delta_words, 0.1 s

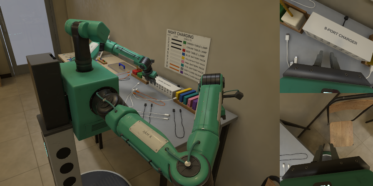R 323 507 689, 25 97 0, -2 0 -100, 25. L 106 634 1437, 32 87 38, 76 0 -65, 25. Base. Camera 723, 0 45 89, 100 -1 0

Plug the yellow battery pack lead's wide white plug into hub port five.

R right 0 tipaway 0 L left 39 down 1 away 54 ccw 5 tipleft 1 B500500500
